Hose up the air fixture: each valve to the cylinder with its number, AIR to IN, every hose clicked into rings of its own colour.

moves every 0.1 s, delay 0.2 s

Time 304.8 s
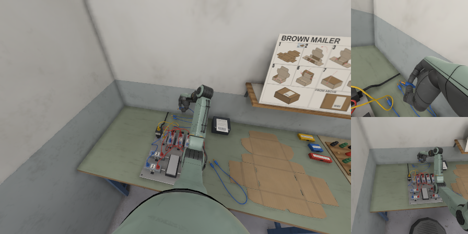C546 R513645414472596497473495596000t522541629i525566631m508554576r486552568e522637316 E507546

R532472473507487496500
R531473470509488497500
R531475468510488497500
R531478465511488496500
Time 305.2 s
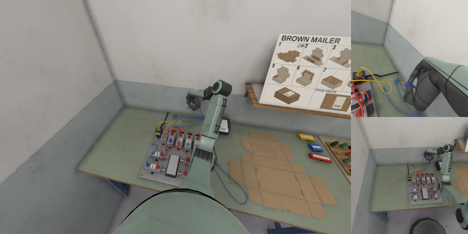C546 R527632403478598503455487588000t522541629i525566631m508554576r486552568e531635315 E507546

R531481463512488496500
R530485461513488496500
R529489458515488497500
R526494455517487497500
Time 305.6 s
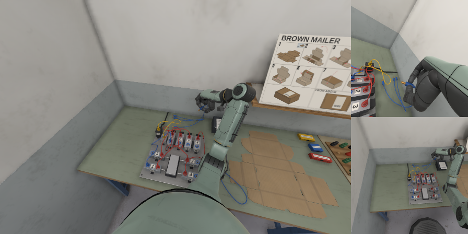C546 R540623390482597516441476577000t522541629i525566631m508554576r486552568e541636308 E507546

R521501454519487496500
R512509457519487494500
R500517461519487492500
R485524468519487491500
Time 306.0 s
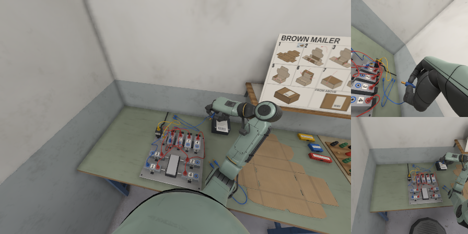C546 R551620371483591539426462556000t522541629i525566631m508554576r486552568e549643294 E507546

R472529477517488489500
R463531487515488487500
R458530495512488487500
R457528502510488487500
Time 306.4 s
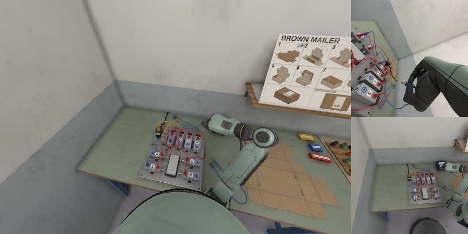C546 R544631357488577563411464527000t522541629i525566631m508554576r486552568e540656278 E507546

R457527506508488487500
R457526509506488487500
R459525513506488487500
R461526515505487488500
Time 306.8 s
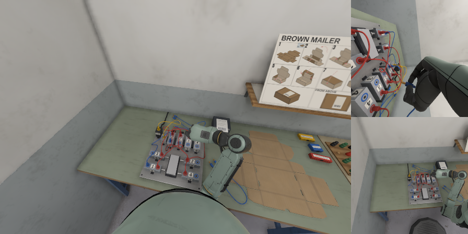C546 R525643359491569572402481505000t522541629i525566631m508554576r486552568e524663270 E507546

R465528515503488490500
R478530510502492494500
R491531504501496497500
R498526501
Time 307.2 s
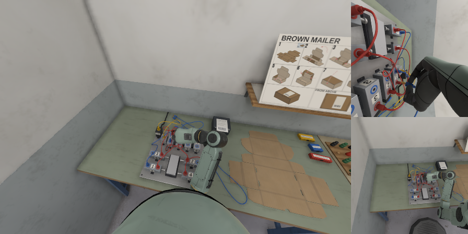C546 R509655365489566575401499487000t522541629i525566631m508554576r486552568e516665268 E507546

R500518500
R500509499t501508497i501493497
R500503499t501505498i501496498
Rt501504498
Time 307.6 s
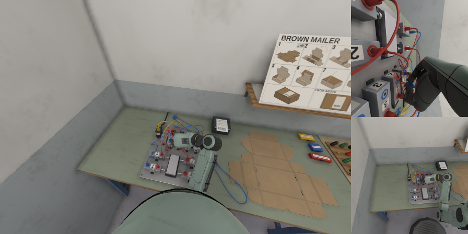C546 R507664366489565575401500485000t522541629i525566631m508554576r486552568e513666264 E507546

Rm500500501r500499501
hold
R500500501t501505498m500500502r500499501
R499502503
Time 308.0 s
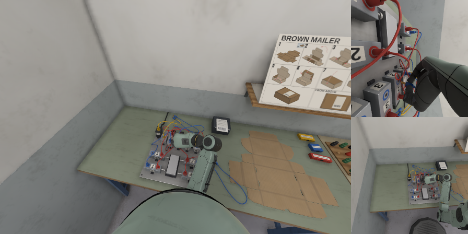C546 R508665366489566575401500485000t522541629i525567631m508554577r486551568e512666263 E507546

R498504505
R498505503
R498505501
R499504500
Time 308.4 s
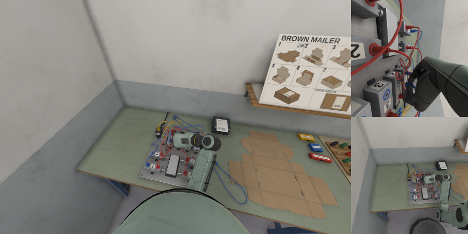C546 R507666367489566575401500485000t522541629i525567631m508554578r486551569e512666264 E507546

R499503500
R496502500
R492501501
R491500502
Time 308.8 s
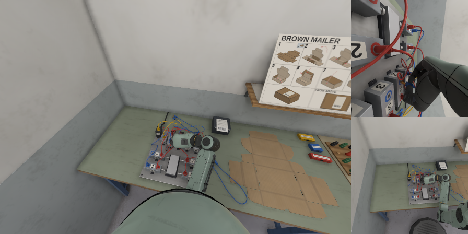C546 R506668367489566575401500485000t522541629i525567631m508554578r486551569e512666263 E507546

R490500502
R490500501
R491500501
R490500501
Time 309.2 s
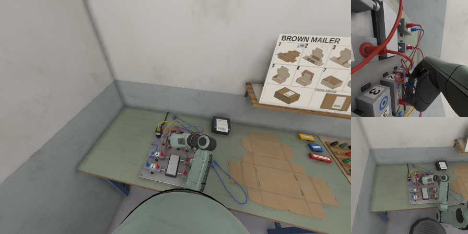C546 R502668368489566575401500485000t522541629i525566631m508554578r486551569e511666262 E507546

R491499502i501495498
R496498503t501507497i501495497m500500499
R501496502t501508497i501494497m500500498r500501499
R507493501t501509496
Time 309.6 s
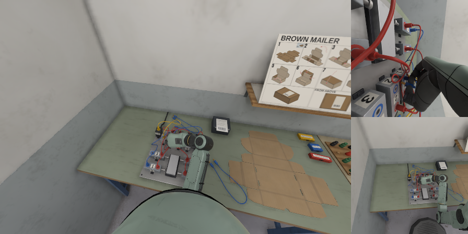C546 R499668368488566574401500485000t522540629i525565631m508554578r486551569e510667262 E507546

R513492499t501509496i500493496
R519495495
R521498492t501506498i501495498r500500499
R513500495t501505498i501496498r500499500
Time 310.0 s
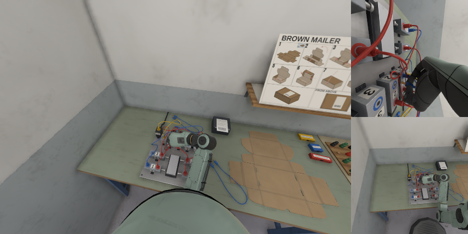C546 R503665367488566575401500485000t522541629i525566631m508554576r486552568e511666263 E507546

R504500499t501506498
Rt501505498r500500501
Rm500500501
Rr500500501
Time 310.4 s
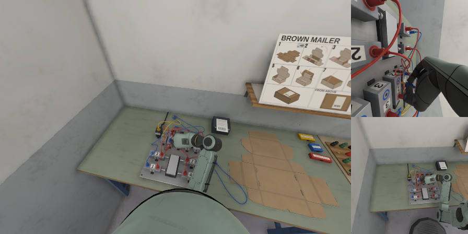C546 R508665366488565575401500485000t522541629i525566631m508554576r486551568e512666263 E507546

R499500500500500501500
R498503503499500505500
R497505505499500508500
R498506503
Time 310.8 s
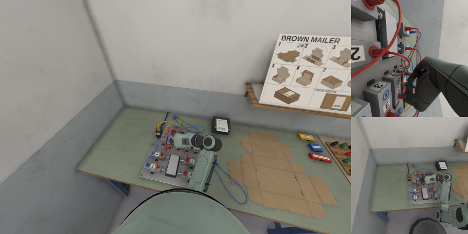C546 R507665366487566574401498485000t522541629i525566631m508554577r486551569e512666263 E507546

R500506500
R500505500
R499504500
R499503501
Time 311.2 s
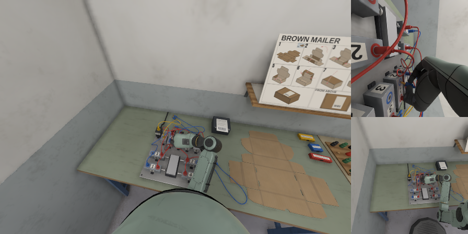C546 R506668367484565574401492485000t522541629i525566631m508554577r486551569e513666263 E507546

R499502501
R500502500
R500502498
R501501496
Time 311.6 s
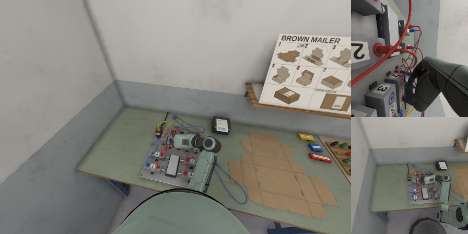C546 R506669367484565574401492485000t522541629i525566631m508554577r486551569e512666262 E507546

R502501495499500501500m500500501
R501501494t502506497i501495497m500501500
R501502494500500500500t502507497i501494497m500500499r500500499
R501501495i501493496r500501499
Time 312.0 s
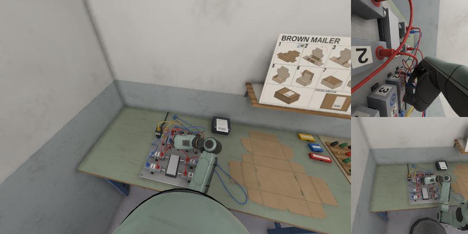C546 R507670366483565574402492485000t522541629i525566631m508554578r486551569e512667262 E507546

Rt501508497i501492496m500500499
R500500499t502509496i502491495
Rt501506497i501493496
Rt501505498i501494497m500500499r500500499
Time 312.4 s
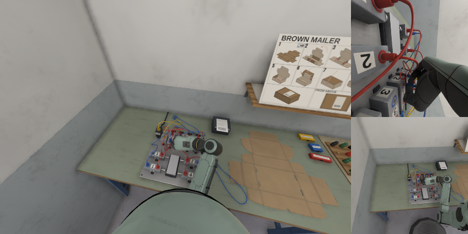C546 R507670364483565574401492485000t522541629i524566632m508554576r486552568e512667260 E507546

Rt501506497i501493496
Rt501504498i501495497m500500501r500499500
Rr500499501
R500501499t501507497i501492495m500499502r500499502
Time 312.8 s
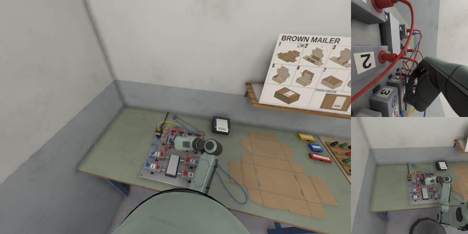C546 R507670364483565574401492485000t522541629i524567632m508554576r486552567e512667260 E507546

Rt502511495i503489493
R500501498t502514494i503486492
R501502498t503516492i503484490m500501499r500501499
R501503499t503519490i502482488
R500504499t504522488i504479486
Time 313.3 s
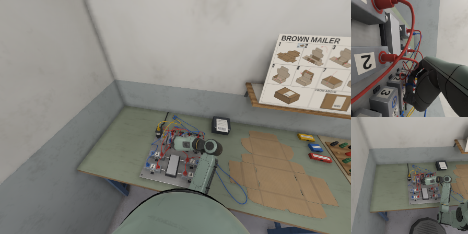C546 R507670364483565574401492485000t521542629i526567632m508553578r486551569e511667260 E507546

R500505500t505524486i505477484m500500499
R500505500t505526484i505475481
R500504499i505474481
hold
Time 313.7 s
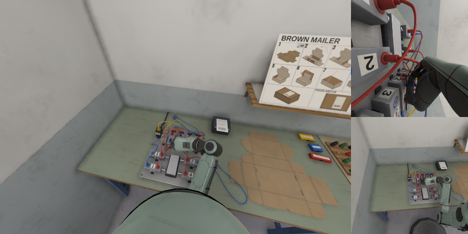C546 R507671364483565574401492485000t520542629i525567633m508554576r486552568e511667259 E507546

hold
R500502500t505523486i505477483m500500501
R500500500t504513493i503488491m500499506r500498505
Rt503500498i500502496m500499510r500497509
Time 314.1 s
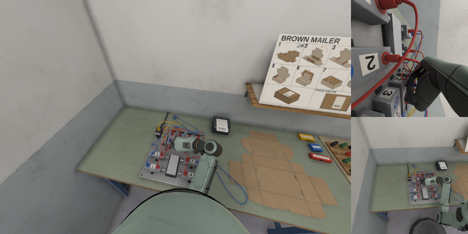C546 R507671364483565574401492485000t520543629i525567633m508554576r486552568e511667259 E507546

R500499500t502495500i498508498m500501509r500500508
R500493501t501494500i496508498m500500507r500499507
R500486503i498506501m500499504
R499485505t500499500i500501500m500500502
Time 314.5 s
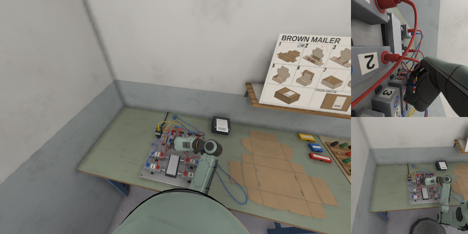C546 R507671364483565574401492485000t522542628i526569630m508553584r486549575e511667259 E507546

R499486506m500500501
R500492503i500499500
R500497501
hold
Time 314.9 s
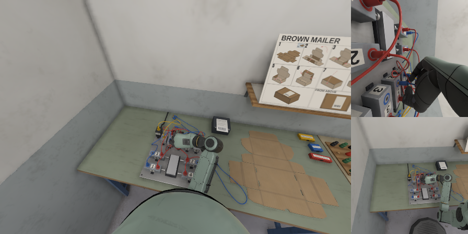C546 R507665365483565574401492485008t522537628i524575630m508553589r486548580e513666263 E507546

R500500500
Ri500499500
R500501500t500504500i501495500
R500501500
R500501500i501495500
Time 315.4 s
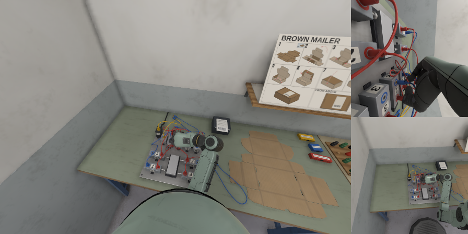C546 R507664366483565574401492485007t522538628i524575630m508553589r486548580e513666264 E507546

R500501500t500503500i500495500
R500502500i500495500
Rt500503500i501495500
R500501500t500504500i501495500
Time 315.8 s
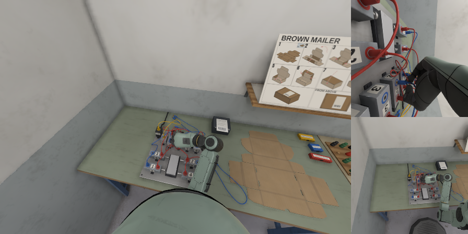C546 R507665366483565574401492485000t522542628i525568631m508553589r486548580e513666264 E507546

R500502500t500504500i501495499
R500504500t500504500i499500500
R500506501t501504498i501495497r500500499
R500508501t502513492i503486491m500500497r500500497
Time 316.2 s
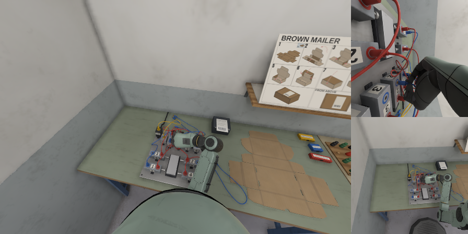C546 R507665366483565574401492485000t522545629i525564631m508553589r486548580e513666263 E507546

R500510501t504521487i505478485m500499496r500500496
R500511501t504523486i505477484m500500496r500500496
R500512500t504521487i505478485m500500496r500500497
R500513499m500500496r500500497
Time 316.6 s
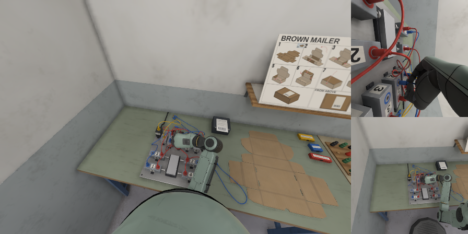C546 R507666366483565574401492485000t522548627i525563629m508553587r486548577e513666263 E507546

R501515499m500500496r500501497
Rt505519489i505479486m500500496r500501497
Rm500500496r500501497
hold
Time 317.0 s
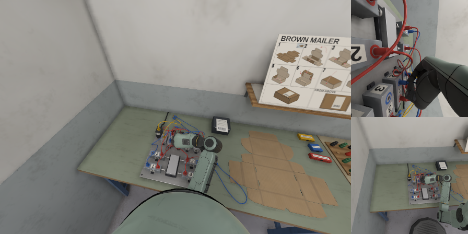C546 R507667367483565575401492485000t521549625i525562629m509553582r486549573e513666264 E507546

Rm500501497r500501497
R500514499i505479487
R500508499t504511494i503487492m500500502r500500501
R500501499500500500500t502496500i500504499m499500505r500499506
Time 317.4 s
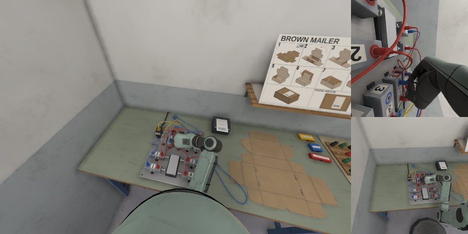C546 R507667367483565574401492485000t521549626i525562629m509553577r486550569e513666264 E507546

R500500500t502486504i498515501m499499510r500498510
R500499500t502483505i498517502m500500507
R500496499t501486503i498513502m500502504r500500505
R500494498t500495500i499505501m500500503r500500502
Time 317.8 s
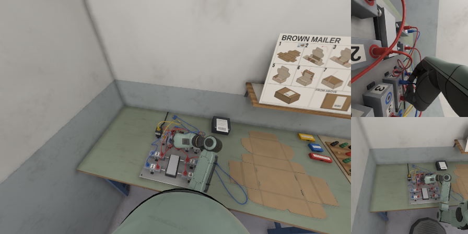C546 R506667366484566574401492485003t522541628i524572629m508552585r486548576e513666263 E507546

R501490494t500500499i500501500m500499503
R503484488t500502499i500499500
R504475482m500500501
R505467478
